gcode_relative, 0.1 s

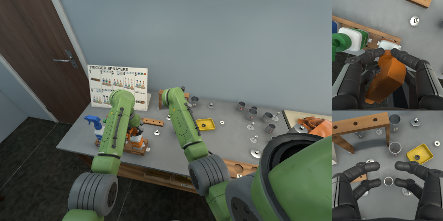R 620 -326 200, 42 -40 -82, -69 -72 0, 25, tips 18 -21 131, 18 20 131, -18 21 131, -18 -21 131. L 578 -44 182, 11 -5 -99, -30 -95 2, 11, tips 18 13 146, 18 -14 146, -18 -14 145, -18 14 146. Base. Head -22 48. Camera 108 -31 830, 62 -25 -74, -37 -93 0

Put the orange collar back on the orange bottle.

T2 G91 G1 X0.4 Y-0.2 Z-1.0 A0.2 B0.5 C0.0 S0.0
T2 M100 (thumb) 0.0 1.3 0.2
